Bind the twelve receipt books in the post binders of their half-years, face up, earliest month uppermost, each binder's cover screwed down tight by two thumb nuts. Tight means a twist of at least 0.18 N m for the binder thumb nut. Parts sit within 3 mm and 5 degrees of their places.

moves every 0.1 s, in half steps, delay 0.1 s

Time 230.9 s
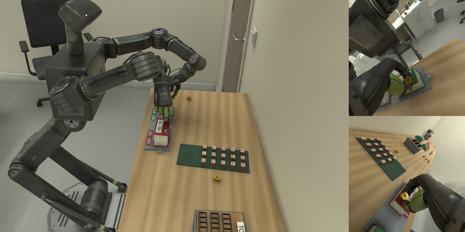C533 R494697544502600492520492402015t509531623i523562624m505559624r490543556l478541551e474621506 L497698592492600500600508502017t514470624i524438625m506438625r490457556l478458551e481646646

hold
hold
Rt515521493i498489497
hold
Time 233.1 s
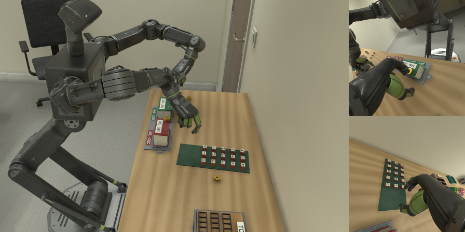C533 R518688511503600498586496449046t515516624i523577625m506578625r490540564l479539558e458617465 L506689602497600496561505579046t515484624i523423626m506422626r491460564l479462559e469642665

R566498407500430502500 L521498529502430498500e454496546
R562498413500436502500 L521498527502436498500
R556500419500442500500 L519500525502442500500
R552502425502446500500 L517498523502446500500
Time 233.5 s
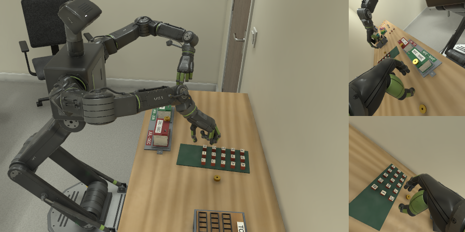C533 R531688491501600499600499498046t515516624i523577625m506578625r490540566l478539560e446627447 L511689609499600497514503599046t515484624i523423626m506422626r491460566l479461559e459641676

R551506429500450500500 L515498523502446500500
R549526434498452500500 L519498527502438498500
R543550440498454500500 L522500531502428500500e461488524
R528568457500466498500 L524500531502424500500e467484518
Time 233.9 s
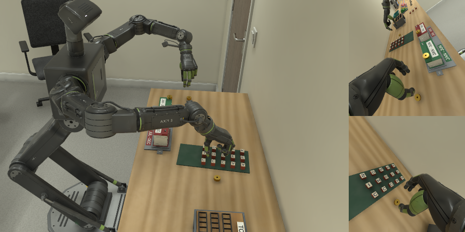C533 R542692477500600500594500534046t515516624i523577625m506578625r490540566l478539560e447636445 L516689614501600498470502596046t515484624i523423626m506422626r491460566l479461559e451641682

R515574475500482498500 L524504531502424500500e475484511
R504562490498492498500 L521526529502430502500
R500544498 L517550525502438502500
R498522500 L511568517502458500500
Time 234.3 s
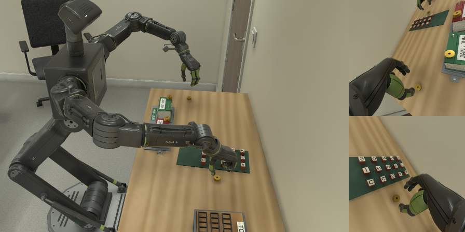C533 R545707472500600500589500546046t515516624i523577625m506578625r490540566l478539560e452646446 L521693620500600500426500567046t515484624i523423626m506422626r491460566l479461559e445639685

R498506502500500500500 L506574510500476500500
L502564506500488500500
R498498500 L500546502
L498524500
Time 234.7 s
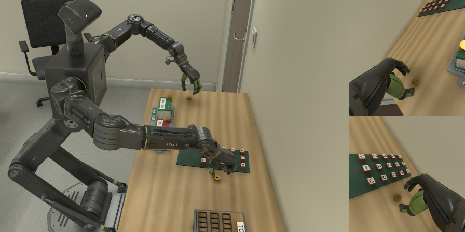C533 R545709472500600500589500546046t515516624i523577625m506578625r490540566l478539560e452648446 L523707622500600500416500554046t515484624i523423626m506422626r491460566l479461559e447642685

hold
hold
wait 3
R498496502 L498496502
L498496504
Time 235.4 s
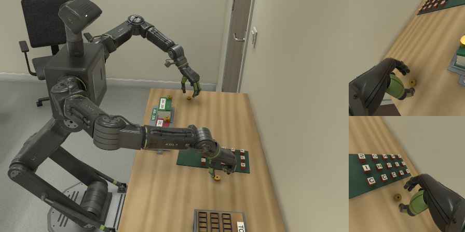C533 R545709472500600500589500546046t515516624i523577625m506578625r490540566l478539560e452648446 L523710623500600500416500554046t515484624i523423626m506422626r491460566l479461559e447643685

hold
hold
hold
R494510504t500501500i500499500 L498510500t501498500i500502500m500502500
R490522506t500507500i500496500m500498500r500500499l500500499 L498522500t501492499i500504499m500505499r499500499l500500499
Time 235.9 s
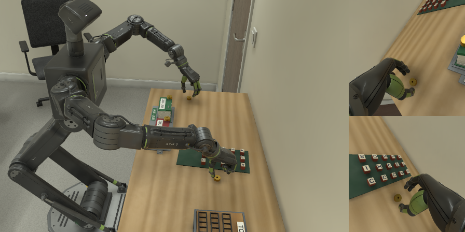C533 R545709472500600500589500546046t515516624i523577625m506578625r490540566l478539560e452648446 L523709623500600500416500554046t515484624i523423626m506422626r491460566l479461559e447643685

R490530504t500504501m500496501r500500501l501500500 L498528502t500496499i500502499m500503499r499500500l500501500
R492528504t500505500m500497500r499500500 L500526502t501489498i500506499m500506498r500500498l500500498
R494526504t501513498i500493499m500493499r500500498l500501498 L500524500t500498500i500501500m500502500r500500501l501500500
R496522502t500499500i501500500m500499500r500500501l500500501 L498520500t501491499i500505500m500505499r500499498l501499499
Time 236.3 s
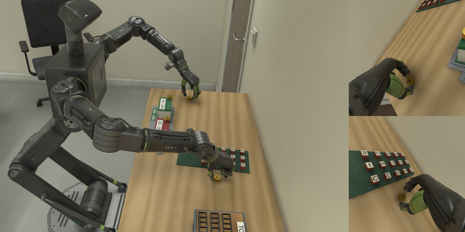C533 R544714473500600500589500546038t515521625i523573625m506575625r490540566l479539559e452650445 L523715623500600500416500554035t515477623i523427625m506427625r490460565l478461559e448645684

R498510500i500501500r500500501l500500501 Lt499506501i500498501m500498501r500500501l500500501
Rt499492501 L496506500t499506501r500500501
Rt499492501i500502500
Rt499492501i500501500 Lt500505501i501497501
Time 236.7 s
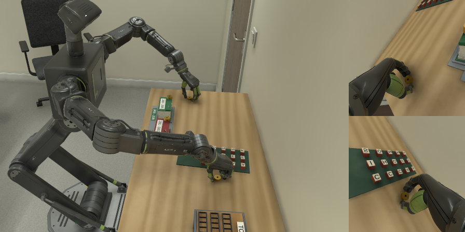C533 R544717473501600500589499545033t516525624i524572625m506573625r490540566l479539560e452651446 L523717623501600500416501554033t515476624i523429625m506428625r490460565l479461559e449645684

Rt499502501i500494500m500494500 Lt500497501i501504501m500505501
Rt500510500i500488500m500488500 L496506502t500490501i501511501m500511501
Rt500511500i500488500m500488500 Li500512500m500512500
Rt500503500i500499500m500499500 Lt500496499i499505499m500502499
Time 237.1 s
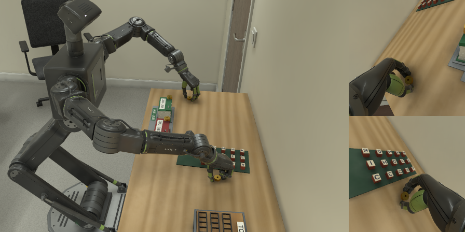C533 R544716473500600500589500545025t515526625i524565626m506565625r490540566l479539560e452651446 L524716623501600499416501554023t515472625i524433627m506435626r490460566l478461559e449645684

Rt500509498i500498499m500499499r500500499l500500499 Lt500492498i499507498m500503498r500500499l501500499
Rt500513496i499496498m500496498r500500497l501500497 L496508502t501487496i499508497m500506497r500500497l501500497
R500506500t501517495i499493498m500493497 L496506502t502485496i499509498
R500504500i499493498r500500497l501501497 L496504502i498510497m499507498r500500497
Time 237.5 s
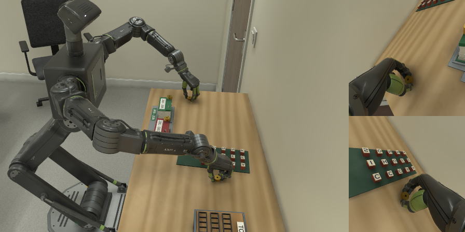C533 R544717473500600500589500545019t516530624i524564625m506563625r490540564l479539558e452651446 L524717623501600499416501554018t515469624i524436626m507437625r490460564l479461557e449645684

R498500500t501514496r500500497l501500497 L496502502r500500497l501500498
R498488502 L496494502l501499498
R498472502r500500497l500500498 L496480502r500500497l500500498
R496440502t500509498i499495499m500497499l500500498e494474496 L496452500t502488496i499508498m500504498r500500497l500500498
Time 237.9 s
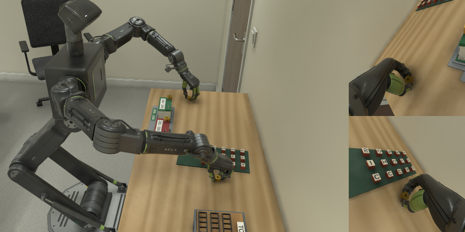C533 R544716473500600500589500546018t516530624i524564625m506562624r490540561l479539555e452651446 L523716623500600500416500554017t515469624i524436626m506438625r490460561l479460555e448645684

R492412504r500501497l500500498e490460496 L494426496t501490497i499507498m500503499l500500498
R481402517500496500500t501509498r500501497l500501498e484456495 L491414488500502500500r500499498l500499498
R467408532500494500500e480464491 L485414477500504500500r500499498
R450424548500490500500e473468487 L478422457500508500500l500499499
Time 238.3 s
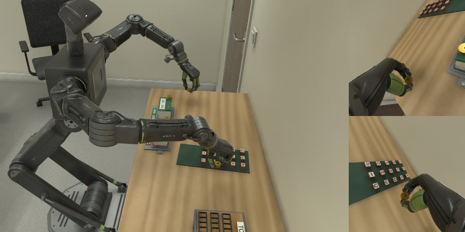C533 R541698476500600500588500547018t515530624i524564625m506563625r490541558l479540552e449644444 L522701622500600500416500555018t515469624i524436626m506437625r490460558l479460552e446642685

R435444565500486500500t501510498r500501499l500501499e469472485 L469434439500512500500
R422468576502484502500t501511497i499494498m500496498e467482484 L460456422500516500500r499499499l500499499
R416484582502484502500t502513496i499493498m499495498r500501499l500501499e471488485 L454474412500518500500
R412496586500482502500r499501499 L449488406500518500500
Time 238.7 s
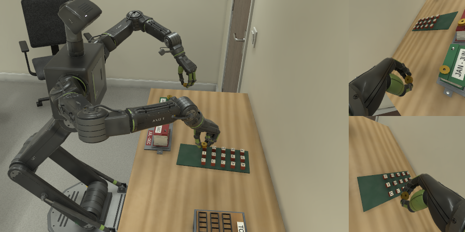C533 R527688490500600500583500555018t515530624i524564625m507563624r490542557l478541551e442638441 L515690608500600500422500562018t515469624i524436626m506437625r490459557l478459551e448636683

R412496586500482500500r499502499 L449492406500518500500r500498499
R412498586502482502500m500495498 L449498404500518500500
R414496586502482502500 L449498406498518500500
R418498582500484502500e504486506 L454498414498518500500
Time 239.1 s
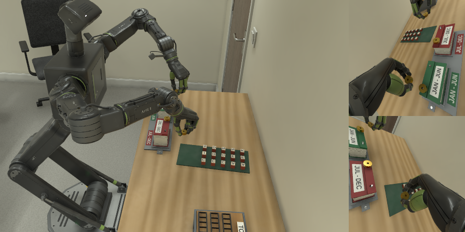C533 R509688508500600500575500566018t516531624i524564625m506563624r490543556l478542551e438637439 L505689587500600501431500572018t515469624i524436626m506437625r490457556l478458551e456631675

R424496576500486500500e506480510 L458498424500516500500
R443496557502488500500e506484508 L469498445500510500500
R464498536 L480496467498506500500
R483498517500496502500 L491496486
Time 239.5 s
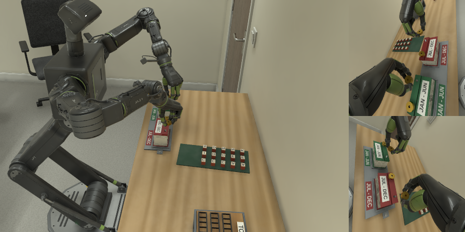C533 R495688522501600500569500573018t516531624i524564625m506563624r490543556l478542551e439633440 L497689573500600501438500579018t515469624i524436626m506437625r490457556l478458551e464627666

Rt501508498i499494498m500497499
hold
hold
L496498500
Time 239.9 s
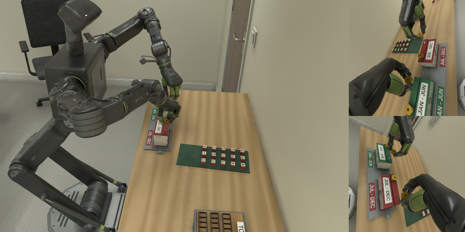C533 R494688523500600500568500573018t516530624i524564625m506563624r490543556l478542551e440633441 L497688572500600500439500579018t515469624i524436626m506437625r490457556l478458551e465627665

R498500500 L496500500
R496512500 L498512500
R494524502 L496524502
R494532502502500500500 L496530502
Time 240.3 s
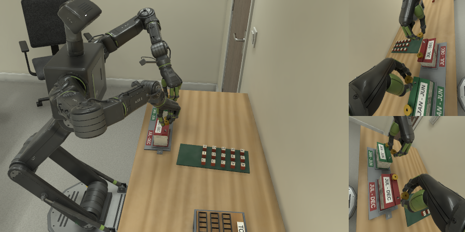C533 R494690523500600500568501573018t516530624i524564625m506563624r490543556l478542551e440633441 L497690571500600500439500579018t515469624i524436626m506437625r490457556l478458551e465628665

R494532502 L496530504e506510494
R496524500 L496524502
R498514500 L496514500500500500500
hold
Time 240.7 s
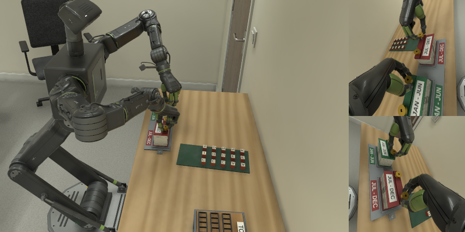C533 R493696523500600501568500573018t516530624i524564625m506563624r490543556l478542551e440636440 L496696572500600500439500579018t515469624i524436626m506437625r490457556l478458551e466630664

L498500502
hold
hold
R498502500500504498500t501513497i499492498m500495499 L498500500500504500500t502486496i499509498m500506498
R498504500500512500500t501514496m500495498 L498504500500510500500t502485496
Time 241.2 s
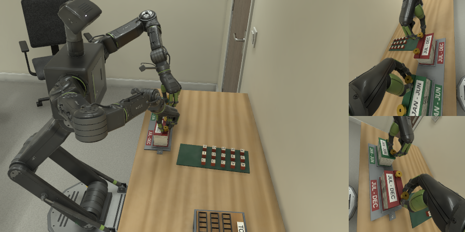C533 R493697523500600501568500573018t516530624i524564625m506563625r490543556l478542551e440637440 L496697572500600500439500579018t515470624i524436626m506437625r490457556l478458551e466630664

R498504500498528500500i499491498m500494498 L498504500500528500500i499509497
R496502500498544500500t502515495i498491497 L498502500500546500500t502482495i498510497
R496502500500556502500t502517495i498490497m500493497e519502511 L498502500500558500500t502480494i498511497m500507497
R498502500500566502500t503519494i498489496m500491496 L498502500500566500500t502479492i498512496m500508496e514546499
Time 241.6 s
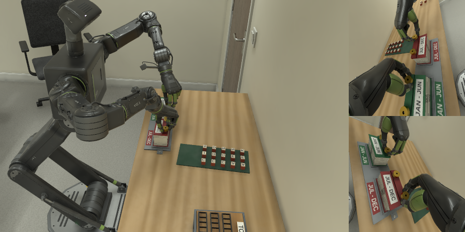C533 R493697523501600500581499559017t515531624i524563625m506563625r490543556l478542551e441636441 L496697572500600500455500589017t515469624i524437626m506438625r490457556l478458551e466632665

R498502500498572502500i498488496 L498504500500572502500
R496504500498580500500t503520494 L498504500500582502500
R496504500498590500500 L496502498500590500500t502479493
R496504498498596502500e574476578 L496502498500596500500e540536448
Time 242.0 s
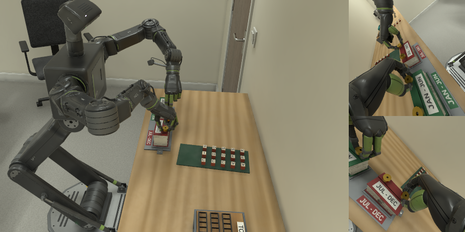C533 R493697523500600500599500511017t515531624i524563625m507562624r490543556l478542551e450634447 L496697572500600501506499600016t515469624i525437626m506438624r490457556l478458551e470642664

R496504498498598502500e568464587 L496502498500598502500
R496504498498598502500 L496502498500598502500
R496504498498598502500e554486585 L496502498500598500500e536514416
R496504498498598502500e540476584 L496502498500600500500
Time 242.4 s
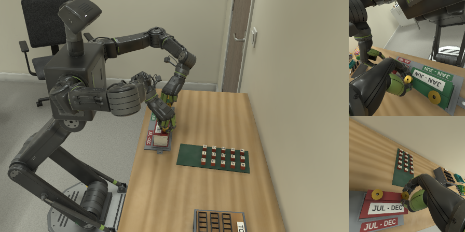C533 R493697523500600501583500444017t515530624i524563625m507561624r490543556l478542551e464628464 L496697572500600500568500573016t515469624i525437626m506438624r490457556l478458551e479648651

R496504498498594500500e526464579 L496502498500596502500
R496504498498580500500t504521493m499493498e513462565 L496502498500578502500
R496504496498560502500e506476546 L496502498502558500500
R496504496498532502500 L496502498502532500500
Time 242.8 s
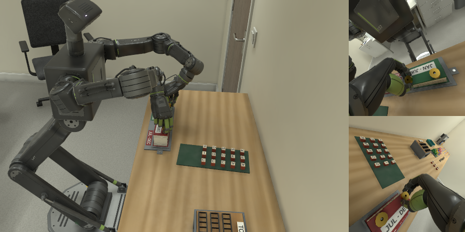C533 R493697524501600501532500405017t515530625i523562625m506561624r490543556l478542551e469622480 L496698571500600499599500516016t515469624i525437626m506439624r490457556l478458551e485649635

hold
hold
R496502498t502515495i499493498m500496498 L496500498500502500500t502485496i498509498m500505499
R496502498500496500500t500505499i500498500m500499500 L496500498500498500500t500496499i499502500m500501500
R498502496500476500500t500499500i500501500m500501500 L496500500500476500500t500501500i500499500m500499500
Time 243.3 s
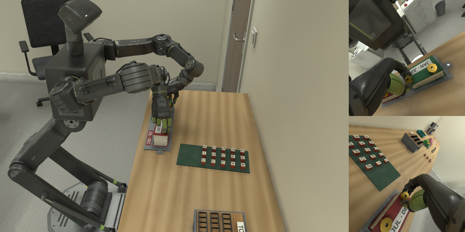C533 R493697524501600500519500402017t516530625i523563625m506561624r490543556l478542551e469620483 L496698571500600500600500502017t515469624i525437626m506439624r490457556l478458551e485649632

R498500498500450500500t500497500i500503500m500503500 L498500500500450500500t500503500i500497500m500496500
R498498498498422500500t500495500i500506500m500506500 L498496500500422500500t500505500i500494500m500495500e483496563
R498494500498402500500t499494499i500508500m500508500r500499502l500499501 L498494502500404502500t501507500i500493500m500492500r500501502l500501501
R496492500500394498500i500504500m500507501r500498506l501498505e456496424 L496492502498394502500m500495500r500502506l501502505
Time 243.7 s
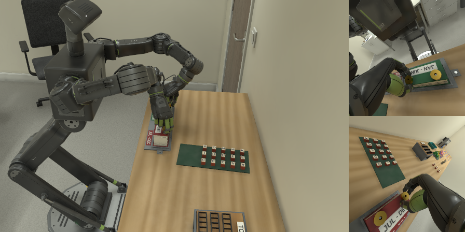C533 R493697523501600500550499414024t516526625i524566625m506564624r490543556l478542551e467620478 L496698571500600500594500535024t514473624i524434626m506435625r490457556l478458551e483649640

R496492502500394498500t499498500i500502500r500498504l500498504e448504412 L496494502498392500500t500502500i499498499r500502505l500502504
R498494500500392498500t499501500r500498506l501499506e435520403 L498494502498392500500r500502504l501502504
R500498500500394498500r500499505l501499504 L500496500498394500500m500499501r500502503l501502503
R498496500502406496500r500499505l501499504 L498496500498406500500r500501503e456452550
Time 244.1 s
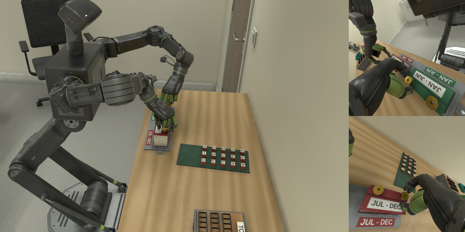C533 R493696523502600500597498474034t515522624i524571625m506570625r490541561l478540556e456621460 L496697572499600499541501591033t515478624i524429625m506430625r490459561l478461555e475646658

R498496500502418496500r500500502l500500502 L498496500498418500500
R500496498502426498500r500500501l500500501e446514453 L498496502498424498500r500500502l500499501
R500498498502432498500 L498498500498430498500
R500496500502436498500 L496498500498436500500l500499501
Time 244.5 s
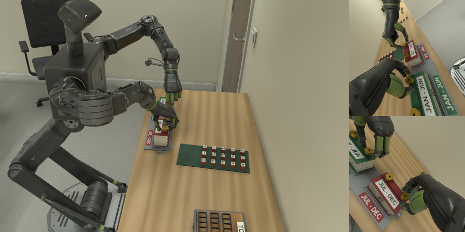C533 R493696523503600501593497537033t515523624i524571625m506571625r490540566l478539560e443627445 L496696572501600498479502598034t515477624i523429625m506429626r490461564l479462558e467635666

R500498500500438498500 L496498500500438500500r500499501e500492496
R502496500500438498500e493530486 L498498500500436500500l500500501e514526497
R502496502502438498500e503552484 L500498500498434500500e522536491
R502498500502436498500 L500496500498434498500
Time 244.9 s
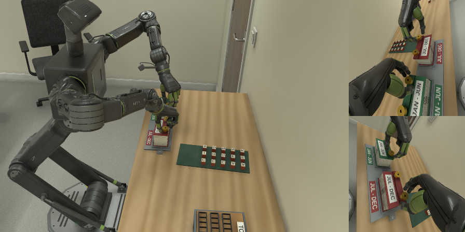C533 R493696523502600503566497575033t515523624i524571625m506571625r490540566l478539560e439630441 L496696572502600498437503578034t515477624i523429625m506429626r490460566l479461559e466633666

R500500500500432498500 L498496498500432498500
R496498502502426498500 L498496498500426498500
R496496502502420500500 L498496500500420498500
R498498502502410500500e558522535 L498496500502410498500
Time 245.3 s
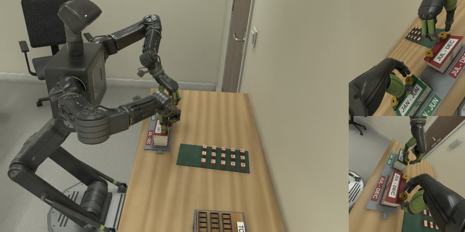C533 R494696524501600504522495597033t515523624i524571625m506571625r490540566l478539560e443639441 L496696571504600498407504537034t515477624i523429625m506429626r490460566l478461559e472634658

R498498502502398500500 L498498500502398498500e542480382
R498498504502392500500 L498498498502394498500e530468374
R496498504502392500500 L498498498504392498500e510446373
R494500502500392500500 L498498500504390498500e500454384
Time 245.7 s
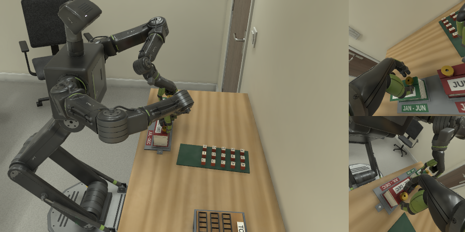C533 R493696524497600506452493588033t515523624i524571625m506571625r490540566l478539560e457643451 L496696571505600501405506468034t515477624i523429625m506429626r490460566l478461559e480629635

R494502502500392500500 L496498500504392498500e491462398
R496502502500406500500 L496500502502406498500e484464417
R498502502498426500500 L498500502502426498500e487478443
R498500502498454498500 L498498500500454500500
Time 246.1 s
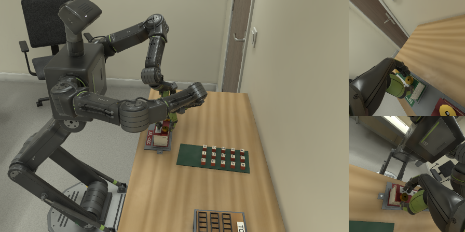C533 R493696524493600504405492531033t515523624i524571625m506571625r490540566l478539560e470645467 L495696571503600507454508412034t515477624i523429625m506429626r490460566l478461559e479620614

L498498500500482500500
R498498500
R498498500498500500500
hold
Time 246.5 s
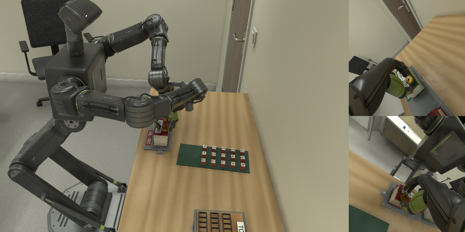C533 R493696524493600501401492511033t515523624i524571625m506571625r490540566l478539560e472645471 L495696571502600508473508404034t515477624i523429625m506429626r490460566l478461559e478619610

R498498502500500500500
hold
hold
L498500504
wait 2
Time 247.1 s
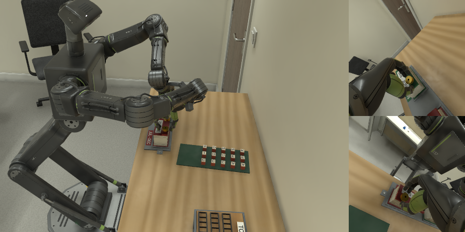C533 R493696523492600501401492511033t515523624i524571625m506571625r490540566l478539560e472645471 L495696571502600508472508404034t515477624i523429625m506429626r490460566l478461559e478619610

hold
R498498504500504500500t500508500i500493500m500492500 L498498502498504500500t500491500i500507500m500509499
R500500506500512500500t500511500i500489500m500488500 L500498502498510500500t500488500i500511500m500513499
R500500506500530500500t500511500i500489500 L498498502500530500500t500489500i500511500
R498498502500550500500t500502499i500502500m500502499e480500465 L498498502500552500500t500501500i500504500m501500500
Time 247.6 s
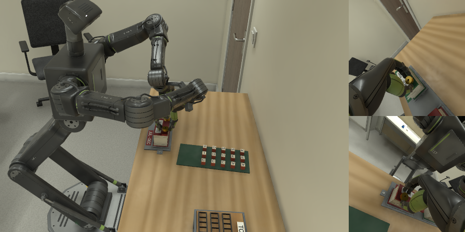C533 R493696524492600501401492515022t515527625i524565625m506564625r490540566l478539560e472645471 L496697571502600507469508405021t515471625i524435625m506436625r490460566l478461559e478619611

R498498502500576500500t501509496i499500498m500500497r500501498l501501498 L496500502498576500500t500494498i500500499m500502499
R498498502500596500500t503517493i498496497m500496496r500500497e448498426 L498500504498596500500t501485495i499504498m500506497r500500498l500499498e487478561
R498498500500606500500t503517494i498493497m500494497l501500497 L496498504500606500500t501478493i499508498m499510496r500500497l501500497
R498496500500608500500t503516495i499490497m500493498r500500497l501500497e426494420 L496498506500606500500t501477492i499509497m500511495r500500497l501499497
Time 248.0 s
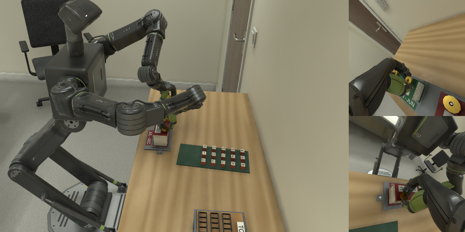C533 R494697524494600505422493562017t514531623i524565625m506562623r490541564l479540558e465645460 L496697571505600505425507434018t516471625i524438625m506437625r490460565l478461559e477616619

R498496502500608500500r500500497 L498498506498606500500r500500497l501499497e479502613
R498496502502606500500i499489497r500500497l500500498 L498498506498604500500t500479493i498509497r500500497
R496494502502596500500t504517495r500500497l500500498 L498498506498596500500r500500497l500500498e468522616
R496494502502588500500t505518495m500494498l500500498e443464471 L500498506498588500500r500500497l500500498
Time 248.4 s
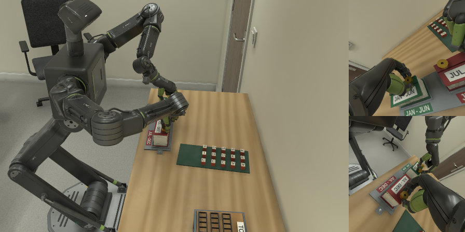C533 R494697524499600507489493599016t513532623i524564624m506561623r490540561l479540555e449643444 L496697571507600500400507505017t516469624i524438625m507437625r490460561l479460555e472616642

R496494502500578498500r500501497l500501498 L500498506498580500500
R496494502500568498500 L500498506498570500500r500499497l500499498e469512558
R496496504500562500500 L500500504498562500500
R496498504500558502500t506518494m499493497r500501499l500501499e492484500 L500500504498558500500e477478511
